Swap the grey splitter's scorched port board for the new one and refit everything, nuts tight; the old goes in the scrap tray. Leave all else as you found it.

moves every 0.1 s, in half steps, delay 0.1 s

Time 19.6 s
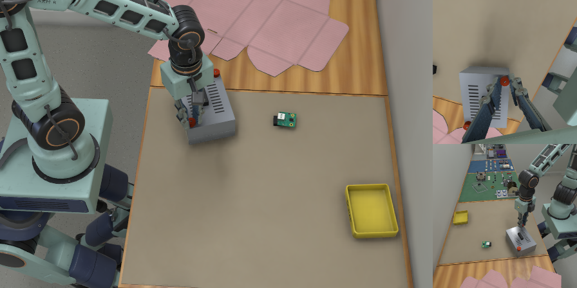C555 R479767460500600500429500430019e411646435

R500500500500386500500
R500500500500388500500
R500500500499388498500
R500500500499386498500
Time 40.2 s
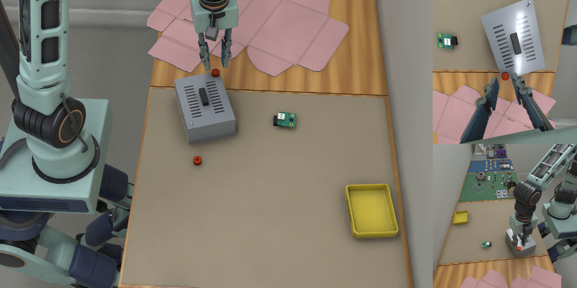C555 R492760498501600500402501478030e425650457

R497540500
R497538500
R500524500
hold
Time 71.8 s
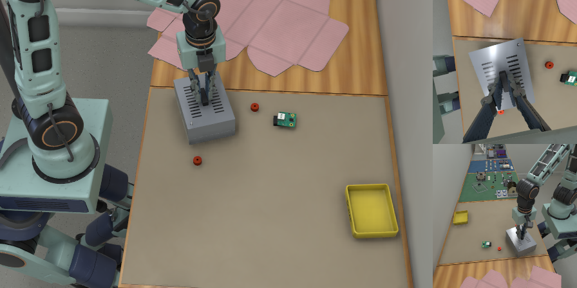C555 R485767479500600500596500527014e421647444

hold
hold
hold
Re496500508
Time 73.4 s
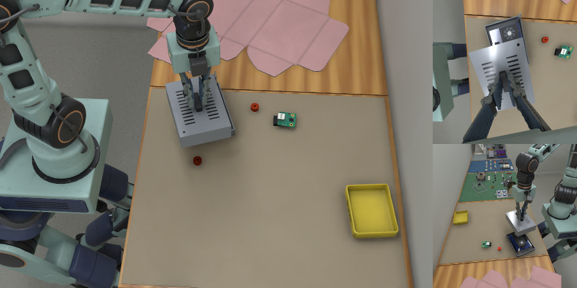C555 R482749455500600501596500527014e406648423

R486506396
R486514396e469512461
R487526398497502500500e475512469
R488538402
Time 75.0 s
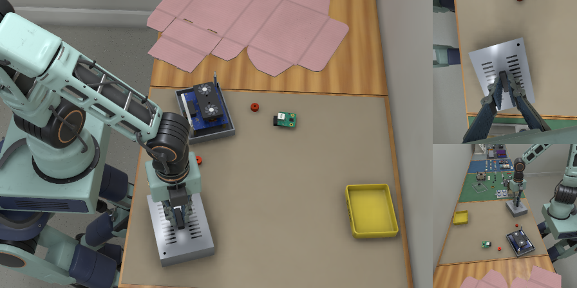C555 R475773401500600500597500526014e406649416

R500502500500500500513
hold
hold
hold
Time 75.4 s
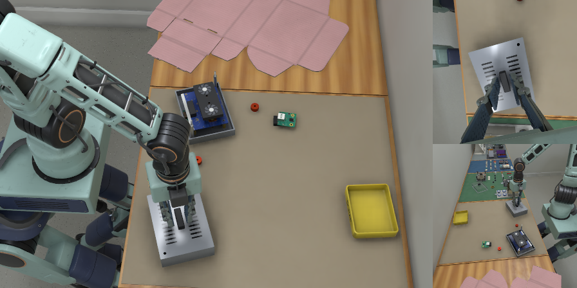C555 R475773401500600500597500526027e407649416

hold
hold
R501480502
R503464510500500500533
R507462537
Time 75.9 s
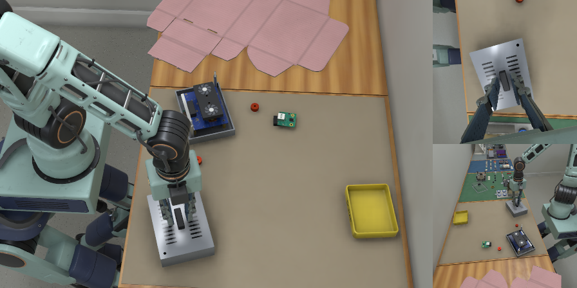C555 R475769402500600500597500526027e404649416

R511470566
R514478587
R515486595
R517490597
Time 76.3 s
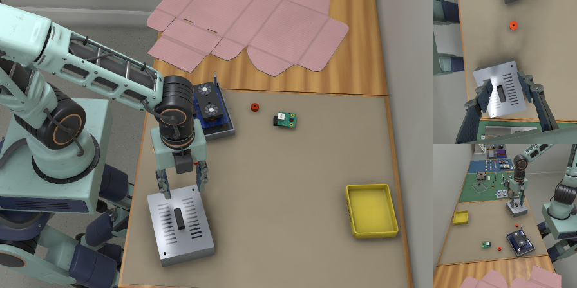C555 R478764419500600499597500526060e402649418

R516490600
R516490600
R518490599
R518492599
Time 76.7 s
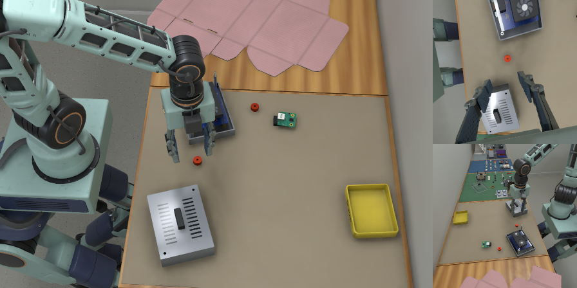C555 R482762444500600499597501526060e408648424

R517492597
R516492600
R518496599
R518504599
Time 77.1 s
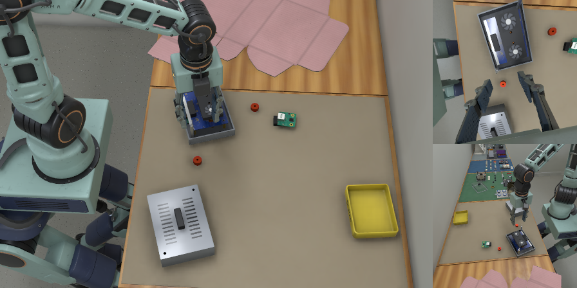C555 R485761462500600499597501526060e414647435

R517510591502498499500
R513512572
R508510551
R503506525
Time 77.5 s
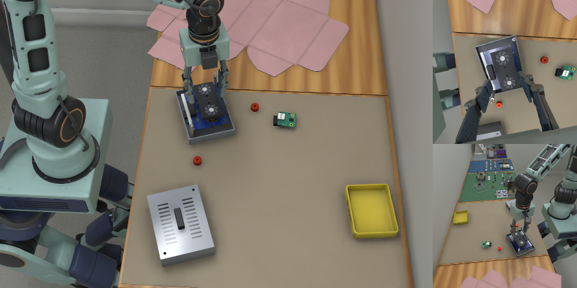C555 R487763479500600499596500527060e420647446

hold
R502500499
hold
R500504500
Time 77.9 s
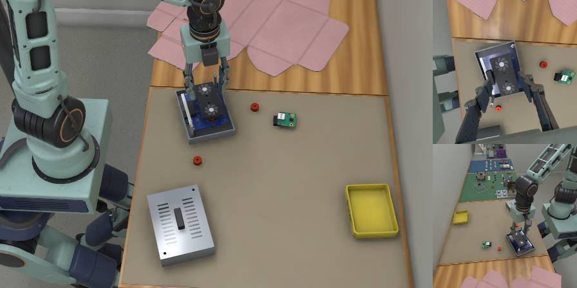C555 R488764480500600500596500527060e420647447

R502520499
R502536499
R500536497
R500522500
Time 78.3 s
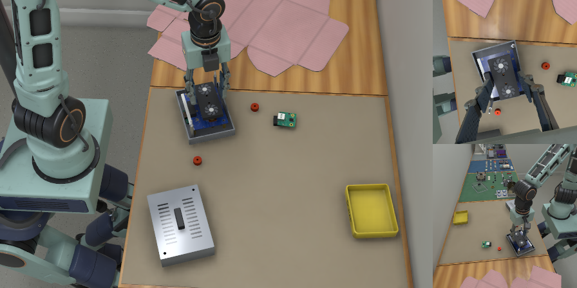C555 R488769479500600500596500527060e422648451

R500510500
hold
hold
R500500500500500500460
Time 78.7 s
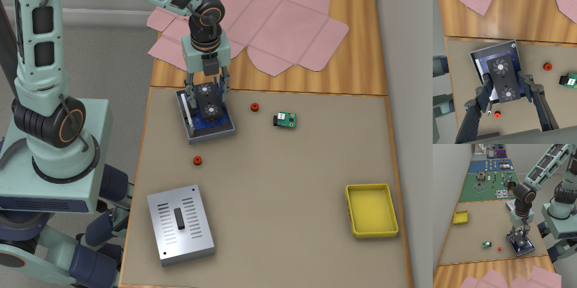C555 R488771479500600500596500527060e423648451

R500500500500500500460
R500500500500500500460
R500500500500500500460
R500500500500500500490
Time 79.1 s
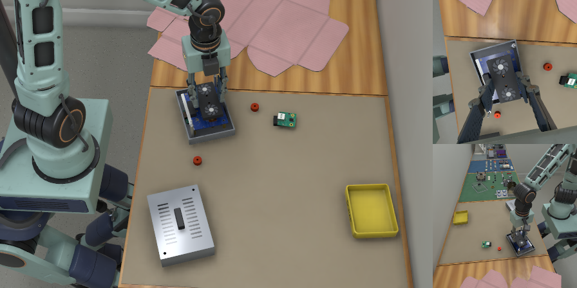C555 R488771479500600500596500527049e423648451

R500500500500500500490
R500500500500500500490
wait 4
R500494500
R500488500
R500488500
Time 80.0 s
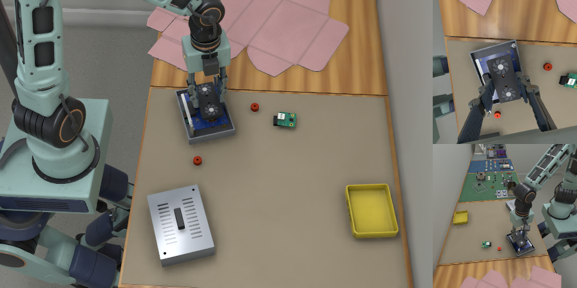C555 R488770479500600500596500527048e422648451

hold
hold
hold
R500488497
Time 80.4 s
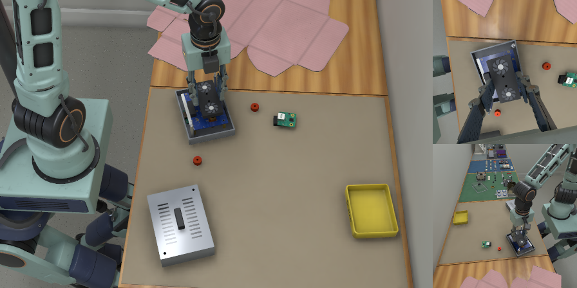C555 R488769479500600500596500527048e422648450

R502476489
R508468460
R513468431
R517474415
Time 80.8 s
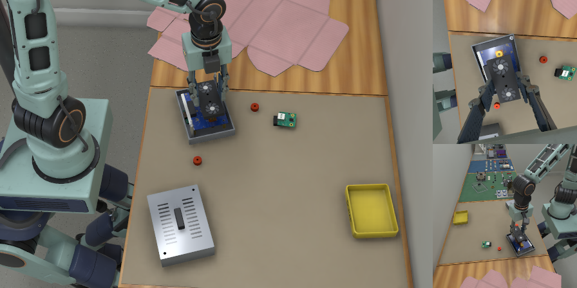C555 R489763471500600500596500527048e419647444

R518486413
R518508413
R517530415500502500500
R516544417
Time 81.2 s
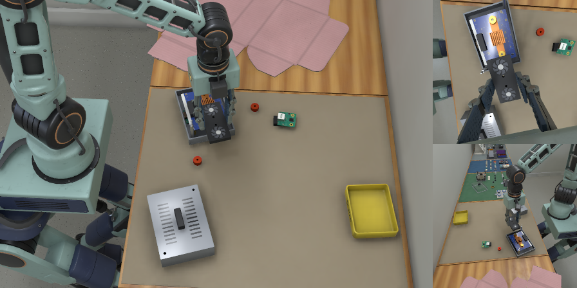C555 R493764452500600501596500526048e420647441

R516548417e539508536
R517550415
R517550418
R514552428497500500500
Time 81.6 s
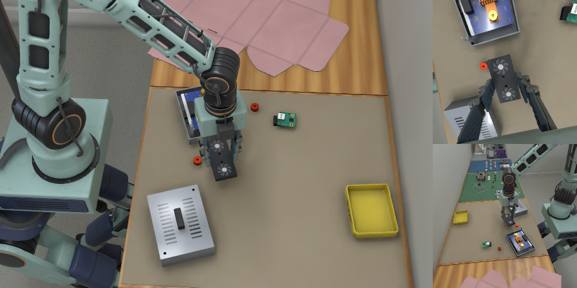C555 R497775434500600501597500526048e431649449

R511548447
R506538471
R502524489
R502510499
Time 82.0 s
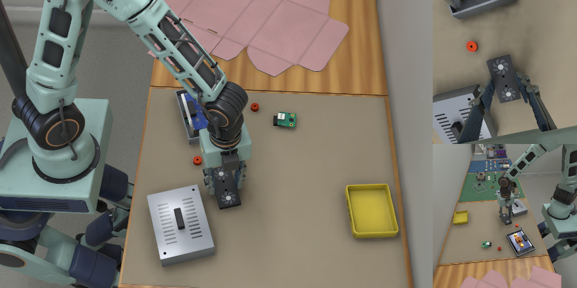C555 R498783426500600500597500526048e440653452

hold
hold
R498502501500500500512
hold
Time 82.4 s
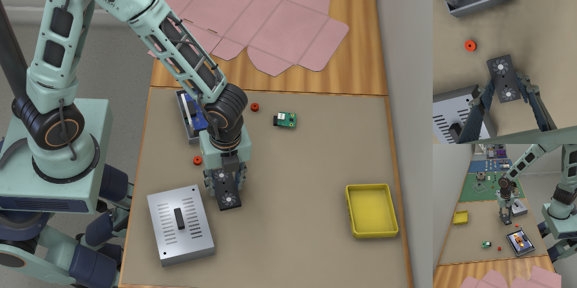C555 R498784426500600500597500526054e440653452

R500500500
hold
hold
hold
R499480508500504500500
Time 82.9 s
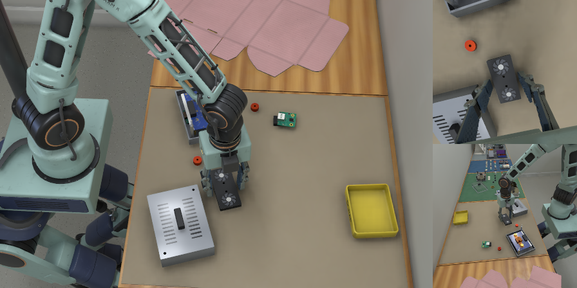C555 R498784426500600500597500526061e440653452

R496462518500512500461
R489458543500526500500
R485466568500542500500
R483474582500550500500
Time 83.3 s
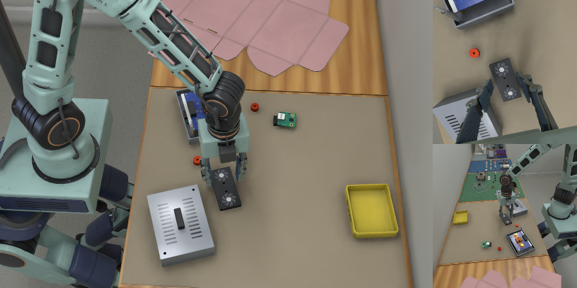C555 R496776435500600500600500507038e430649450

R483478582501550502500
R482480583501552502500
R482480583500552500500
R480480581501552502500
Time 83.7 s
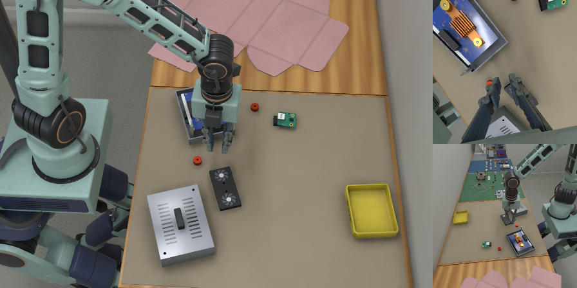C555 R492771453500600499595499470022e423648447

R484480579503550500500
R486482565503540500500
R487488547501530502500
R495494524500516500500
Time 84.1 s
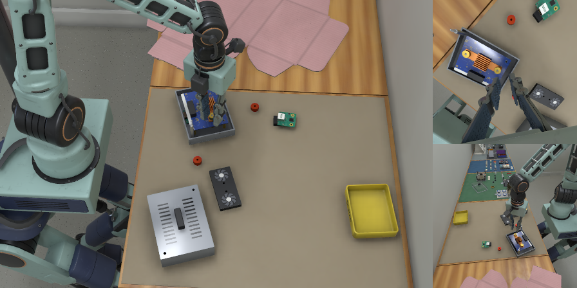C555 R489767466500600500583500445022e420647446

hold
hold
R500500500503500500500
hold
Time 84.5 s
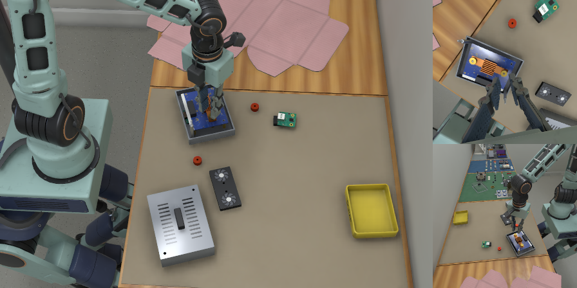C555 R489767468500600500581500441022e420647446

hold
R500522500e506504528
R500540500
R500536500
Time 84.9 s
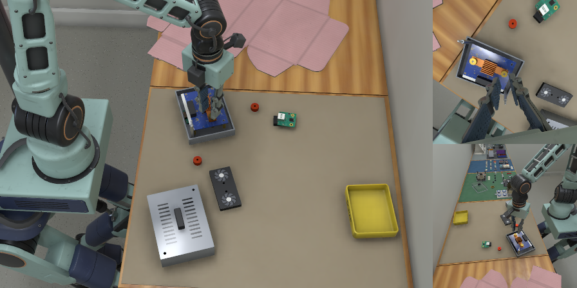C555 R489770468500600501581500441022e421648451

R502522499
R500510500
R500504500
hold
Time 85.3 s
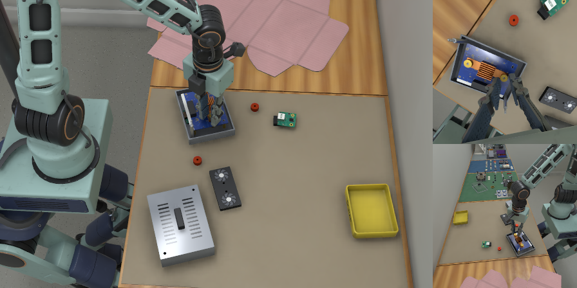C555 R489774468500600500581500441022e422649454

R500500500500502500478
hold
hold
hold
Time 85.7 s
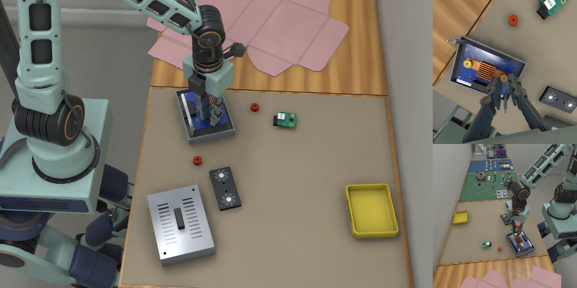C555 R489774468500600500580500440016e423649454

hold
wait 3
R500502500
R500504500500496500500
R500506500500484500500
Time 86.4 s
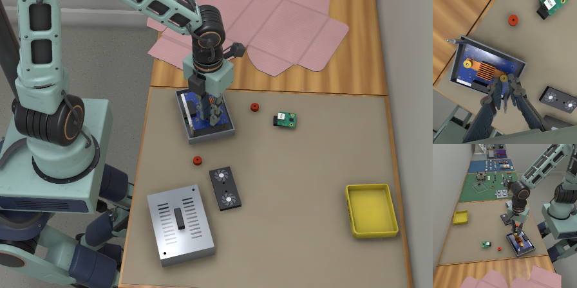C555 R489774468500600500580500440015e423649454

R502506499500468500500
R502506499500452500500
R503506498498446501500
R502506499498462501500
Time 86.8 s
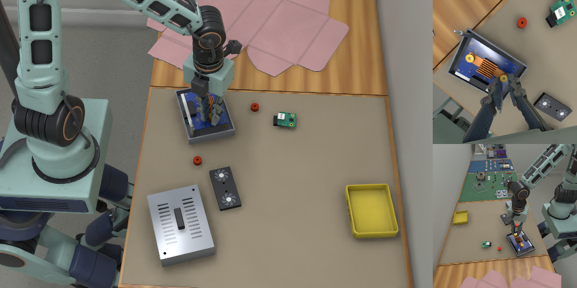C555 R490774468500600501593500463015e423649453

hold
hold
hold
R503506500499462498500
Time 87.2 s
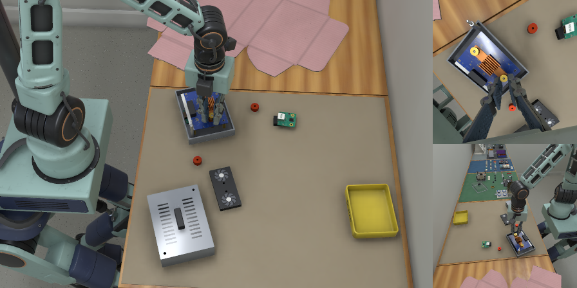C555 R490774468500600500597500474015e424649453

R504504499499424498500
R506504501500410500500
R506502501500410500500
R505502504500408500500
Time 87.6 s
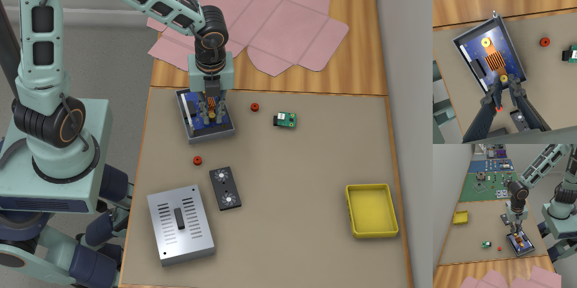C555 R491774468500600500597500526015e425649452

R505502504499408498500e504502505
R504500505499408498500
R504500505500412500500
R502500503500438500500
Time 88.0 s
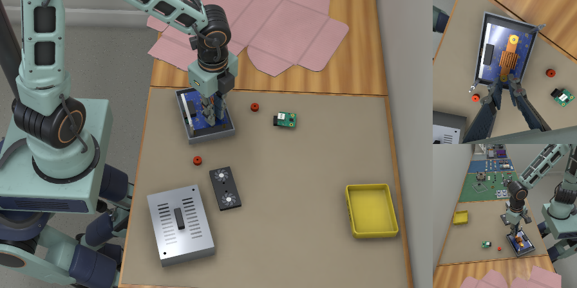C555 R492774469500600500552500585015e426649452

R501500502500476500510
R499500498500536500506
R496498495500588500500
R494498495500612500500
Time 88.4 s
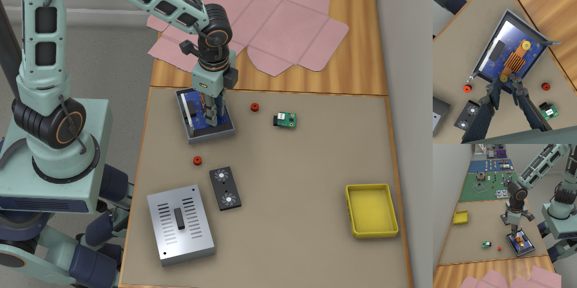C555 R492774469500600500561500580021e425649452

R492500496500614500500e492500506
R493502498500616500500e492500509
R493500500500618500500
R493500500500616500500
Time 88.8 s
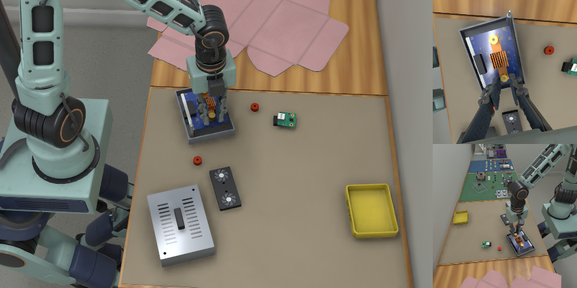C555 R490774468500600500600500494021e424649453

R493500500500608500479
R496500501500576500500
hold
R502500499500466500500
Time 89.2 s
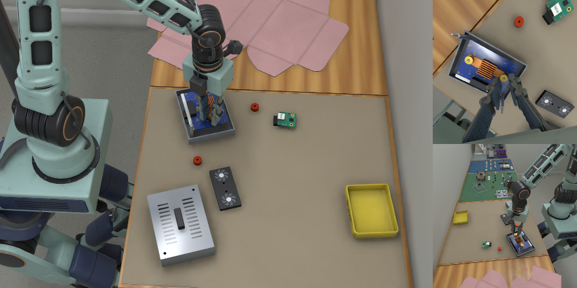C555 R489774468500600500583500444015e423649453

R506500498500412500500e505502504
R507500500500388500500
R508500501500384500500
R508500501500384500500
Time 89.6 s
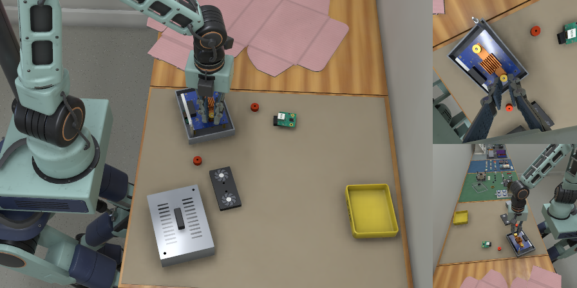C555 R491774468500600500599500514014e424649453

R507500502500384500500
R506500505499382498500
R505500506499390498500
R502500503500424500500
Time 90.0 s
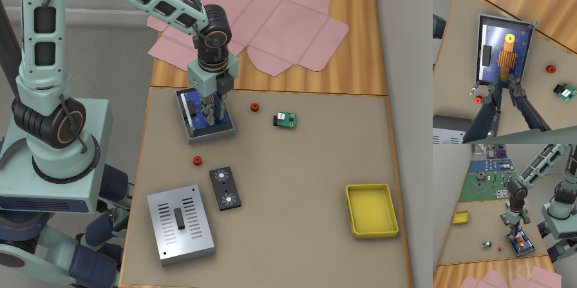C555 R492774469500600500562500578014e426649452

R501500502500470500510
R498500497500534500507
R496500495500588500500e493500508
R494500495500612500500
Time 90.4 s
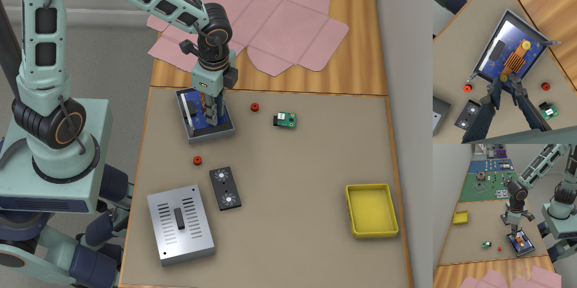C555 R492774469500600500560500580022e425649452

R493500498500614500500
R494500495500616500500
R493500498500616500500
R491500502500616500500e490500507
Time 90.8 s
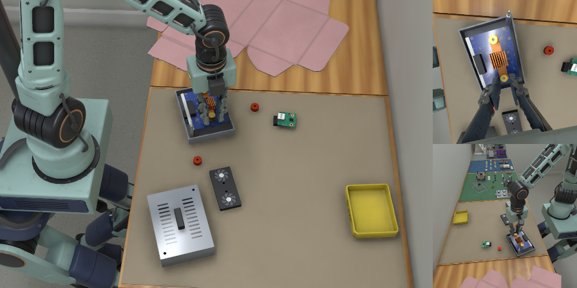C555 R490774468500600500600500507022e424649452

R492500503500610500478e490500510
R495500504500576500500e495500506
hold
R503500498500466500500
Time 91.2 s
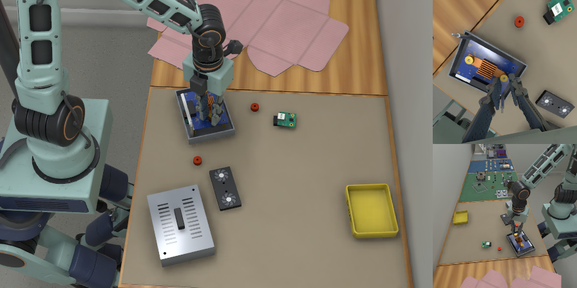C555 R489774468500600500582500443015e423649454

R505500496500412500500
R508500497500388500500
R509500498500382500500
R508500501500384500500
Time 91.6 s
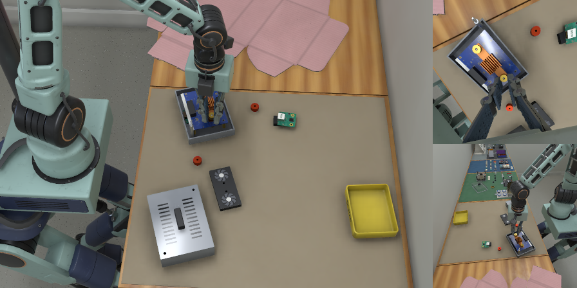C555 R491774468500600500599500515014e424649452

R507500502500384500500
R506500505500382500500e505502504
R505500504500392500500e504502505
R502500503499424498500
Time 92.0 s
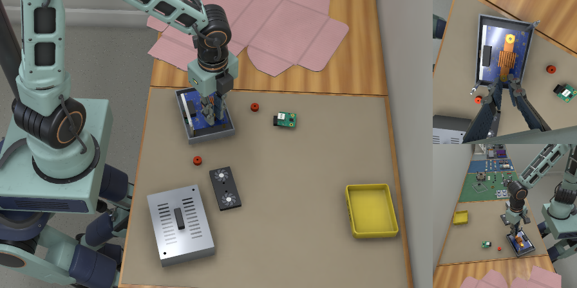C555 R492774469500600500562500578014e426649452

R501500502499470498510
R499500498500534500507
R496500495500588500500
R494500495500612500500
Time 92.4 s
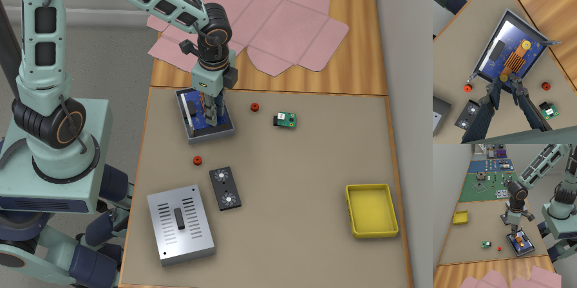C555 R492774469500600500560500580022e425649452

R494500495500616500500
R493500498500616500500e492500506
R493500500500616500500
R491500502500616500500
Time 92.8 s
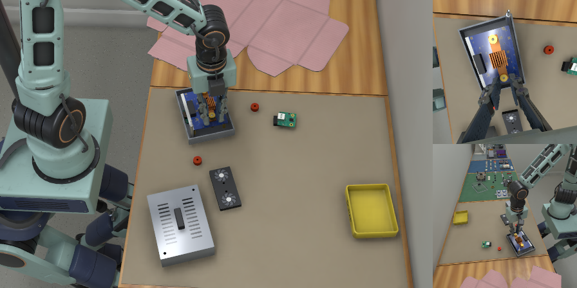C555 R490774468500600500600500507022e424649453

R493500500500610500478
R496500501500576500500
hold
R503500500500466500500e501500504
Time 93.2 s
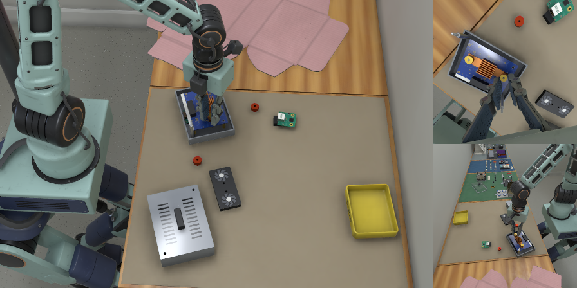C555 R489774468500600500583500444015e423649453

R506500498500414500500
R507500500500388500500
R508500501500384500500
R508500501500384500500
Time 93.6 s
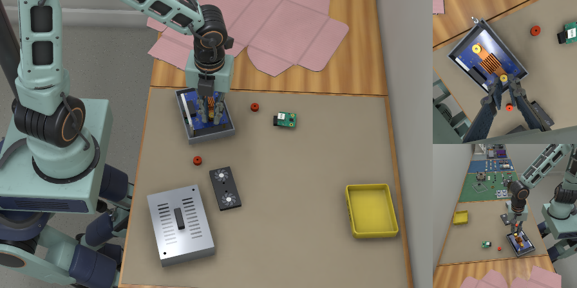C555 R490774468500600500600500504014e424649452

R507500502500384500500
R506500505500384500500
R505500506500390500500e502502503
R502500503500426500500e501500504
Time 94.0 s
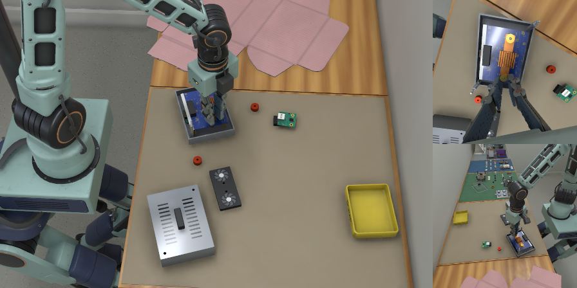C555 R492774469500600500562500578014e426649452

R501500502500462500500
R500500500500486500500
hold
hold
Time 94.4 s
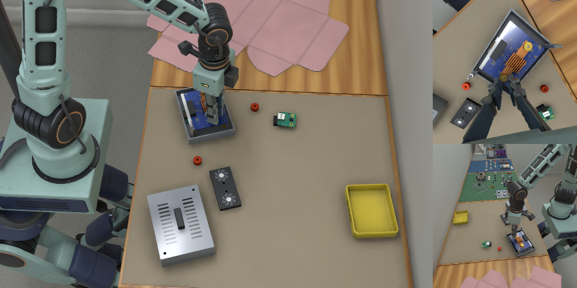C555 R492774469500600500539500592014e426649452

R498500497500548500510
R495500494500596500507
R494500495500614500500
R493500498500616500500
